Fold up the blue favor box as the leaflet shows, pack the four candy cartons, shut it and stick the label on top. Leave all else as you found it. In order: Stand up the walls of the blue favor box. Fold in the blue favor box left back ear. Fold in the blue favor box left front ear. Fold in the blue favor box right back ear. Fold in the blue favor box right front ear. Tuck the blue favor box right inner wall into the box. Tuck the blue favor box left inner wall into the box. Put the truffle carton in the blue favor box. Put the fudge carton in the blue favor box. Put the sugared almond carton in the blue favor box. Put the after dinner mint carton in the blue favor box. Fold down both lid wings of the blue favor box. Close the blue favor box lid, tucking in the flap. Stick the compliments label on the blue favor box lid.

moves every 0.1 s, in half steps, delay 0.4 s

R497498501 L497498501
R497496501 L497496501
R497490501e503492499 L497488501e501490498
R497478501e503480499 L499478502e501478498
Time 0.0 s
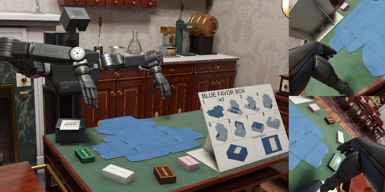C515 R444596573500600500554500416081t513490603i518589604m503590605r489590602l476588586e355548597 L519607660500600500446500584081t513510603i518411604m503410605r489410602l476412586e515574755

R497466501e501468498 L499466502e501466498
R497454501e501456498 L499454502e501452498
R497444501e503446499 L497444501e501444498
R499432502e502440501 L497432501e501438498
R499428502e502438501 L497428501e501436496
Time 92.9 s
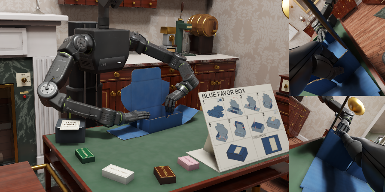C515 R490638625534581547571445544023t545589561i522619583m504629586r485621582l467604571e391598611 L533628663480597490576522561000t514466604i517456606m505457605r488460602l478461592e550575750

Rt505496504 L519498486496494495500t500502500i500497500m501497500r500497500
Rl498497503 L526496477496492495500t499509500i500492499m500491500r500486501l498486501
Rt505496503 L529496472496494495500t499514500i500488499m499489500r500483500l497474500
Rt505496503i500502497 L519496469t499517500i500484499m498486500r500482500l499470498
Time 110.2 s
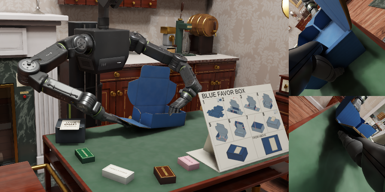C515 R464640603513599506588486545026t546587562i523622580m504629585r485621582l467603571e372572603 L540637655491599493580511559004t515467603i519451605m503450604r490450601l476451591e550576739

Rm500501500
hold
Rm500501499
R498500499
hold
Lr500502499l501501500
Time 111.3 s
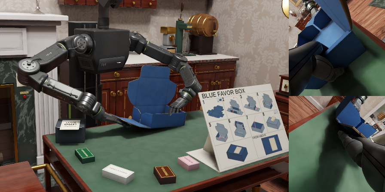C515 R463640603513599506588486545026t546587562i523622580m504629585r485621582l467603571e372572603 L540637655492599494580511559004t515467603i519451605m503450604r490450601l476451592e550576738

Re494536520
Re491554530
Re491564538
Re496572544
Re498566542 L496510502501500498500t501486494i498508497m501504499r500501500
R500502500 L494506498502500497500t500499500i500501500m500501500r500501500
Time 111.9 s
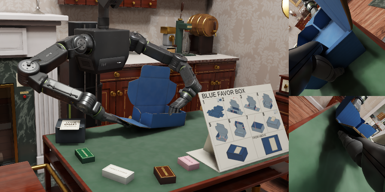C515 R463640603513599506588486545026t546587562i523622580m504629585r485621582l467603571e371574604 L540637655492599494580511559004t515467603i519451605m503450604r490450601l476451592e550576739

L491502496505500493500t500501500i500499500m500499500r500499500l500499500
R501504503 L487496494506500492500t500501500i501498501m499498500r500498500l500498500
R501504503 L484490491508500488500t500500499i501496501m500497500r500497500l500497500
R501504503 L482486490508500488500t500500499i501495501m500496500r500496500l500496500
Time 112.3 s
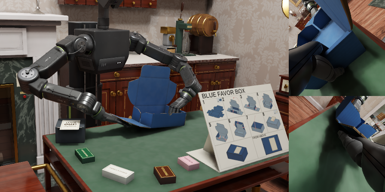C515 R464639603513599506588486545026t546587562i523622580m504629585r485621582l467603571e370584610 L540637655492599494580510559004t515467603i519451605m503450604r490450601l476451592e550576739

R501504503 L481482489508500488500t499509500i500489500m500491500r500492500l500492500
R501504503 L482480490508500488500t499518501i499486500m500487501r500491501l500487501
R502504504 L484482491507500490500t498522500i499486500m500486501r500487501l499486501
R502504504 L488486492506500492500t499512501m500492501r500490500l500488500
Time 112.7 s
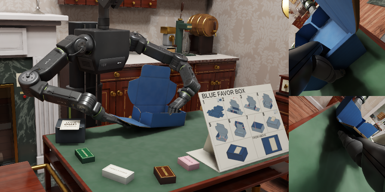C515 R464640603512599506588486545026t546587562i523622580m504629585r485621582l467603571e370587612 L539636654495600497580506560009t515471604i519450605m503449604r489449602l476450592e550575737

R501504503 L491496496t499504500i499496500l501493499
R501504503 L494512498502500497500
L497524501r500499500
R501502503 L499532502t500499500
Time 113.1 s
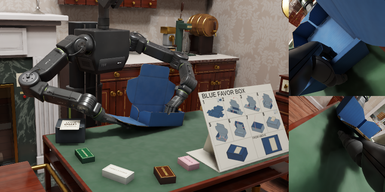C515 R464641603513599506588486545026t546587562i523622580m504629585r485621582l467603571e371588613 L536634652502600501580498560038t513486604i519436605m503436605r489438602l476436593e551572735

R502496504 L499530502
R507484507
R514474512 Lm501499500
R519466515
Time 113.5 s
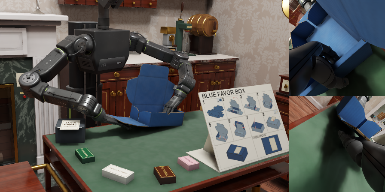C515 R464642604513599506588486545026t546587562i523622580m504629585r485621582l467603571e371588613 L535634651504600503580495560046t512490604i518432605m503432605r489432602l477430592e551572733

R522466518i500500499 Lm501498501
R525466520i500500499
R528470522i500502497 Lm500497501
R530474523i500501498
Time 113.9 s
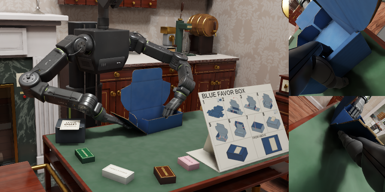C515 R465641604512599506588486545025t546587562i523621581m503627587r485621582l467603571e372588612 L535636651503600502580496560044t512489604i518433605m503433605r489432602l477430592e550573733

R517480514502500497500i500500499m501504496 Li499498501
R488488492503500495500i500501500
R455494466505500489500i500500501m501505494 Lm500496501
R423498442509500484500i500500501m501506494
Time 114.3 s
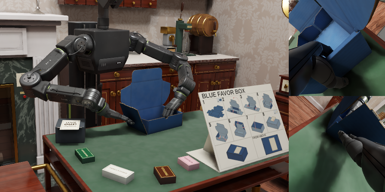C515 R468636607512599506588487545023t546587562i523620582m503625589r485621582l467603571e373588611 L535637651503600502580497560044t512489604i518433605m504433605r489432602l477430592e550573733

R408488429510500478500e437462524
R410466426514500473500m500503496e445476530
R436438438517500468500i500500499m500500501e461490529 Lm500497501
R475408463517500465500i500499500m500498503e479498520
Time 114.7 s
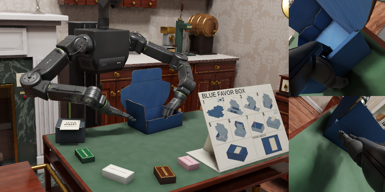C515 R468633607514599507588484545025t546587562i523621581m504627587r485621582l467603571e372587611 L535636651503600502580497560045t512489604i518432605m503432605r489432602l477430592e550573733

R507396486516500467500e494502508
R526402501514500473500e502504501
R527424507512500479500i500501500m500500499e507506497
hold
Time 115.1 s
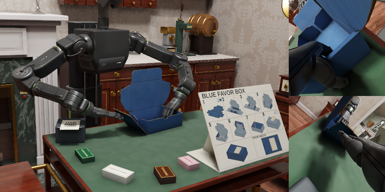C515 R455629596528595514585469543026t546587562i523621582m504631582r485621582l467603571e363582615 L535636651503600502580497560045t512489604i518432605m503432605r489432602l477430592e550573733

R509478504
Ri500500499m500501498 Li500498501
Ri500499500m500501498 Lm500496501
hold
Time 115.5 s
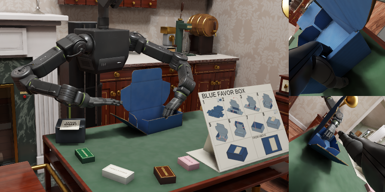C515 R458614595542588521579453540025t546587562i523620581m504629585r485621582l467603571e362582616 L535636651503600502580497560045t512489604i518432605m503432605r489432602l477430592e550573733

Ri500499500
Ri500499500
Ri500502497
Rt508495503i500501499m500502497 Li499497500m499497501
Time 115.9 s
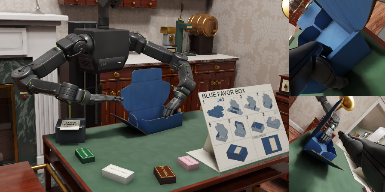C515 R459611595545587523577450539024t546587562i522620583m504627588r485621582l467603571e363583616 L535636651503600502580497560045t512489604i518432606m504432605r489432602l477430592e550573733

Rt519475516i498492507m499496504r501496504l500499501 Lm499498501
Rt514450531i497484512m499479513r502490510l502496505
Rt487429538i496477515m499471515r504476517l506491510
Rt455426528i498482510m500472510r503477515l508489511
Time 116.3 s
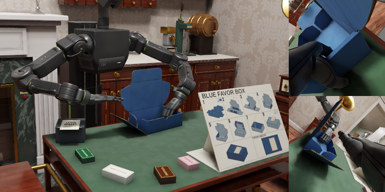C515 R459611595545587523577450539022t546587562i522616586m504627589r485621582l467603571e363583616 L535636651503600502580497560045t512489604i518432606m504431605r489432602l477430592e550573733

Rt453449513i499490505r502482509l507489510 Lm500498501
Rt471472500m500491501r501490504 Li500497500
Rt490488497m500496500l502496503
Rt494500500i500498501m500496500r500495501l501498501
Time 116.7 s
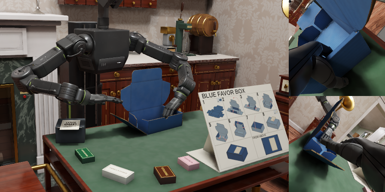C515 R459611595545587523577450539048t562543592i519599599m503607602r487610592l469600576e363583616 L535636651503600502580497559045t512489604i517432605m503431605r489432602l477430592e550573733

R500502500501500498500t495509500i500493501m500492500r500491500l501496502
R500504500501498496500t496515501i500487501m500488500r500488500l501492504
R501508498503498492500t499512500m500488500r500488500
R501512498504500491500t500510500i500493499m500488500r500488500l500494503 Lm500499501
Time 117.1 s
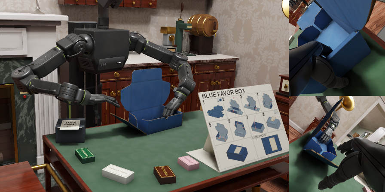C515 R459611595545587523577450539081t517492604i518589604m503590605r489591602l476587586e363583616 L535636651503600502580497559045t512489604i518432605m503431605r489432602l477430592e550573733

R501514498505500489500t500509500i500493499m500488500r500488500l500492502
R501514498505500489500t500504500i500490500m500495500r500495500l500489501 Li500496500
R501514498505498489500t500504500i500496500m500495500r500495500l500494501
R502512497505500489500i500496500m500497500l500496500
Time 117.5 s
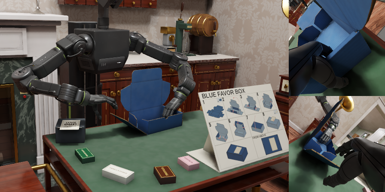C515 R459612595546586523576448539061t513504605i518576606m503579605r489579602l477580590e363584617 L535636651503600502580497559045t512489604i518432605m503431605r489432602l477430592e550573733

R499512497506500492500t500506499
R501512498505500493500t500499500l500499500 Lm499499502
R502522501t500505499i500496499m500497499l500499500 Li499496501
R507536505t500498500i500499500m500499500
